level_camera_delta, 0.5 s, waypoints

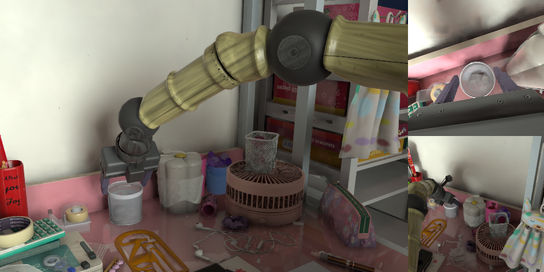R -171 311 785, -26 79 56, 89 -3 46, 79. Camera 394, 0 24 97, 100 -2 0

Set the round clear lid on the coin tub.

R499505501492500496492
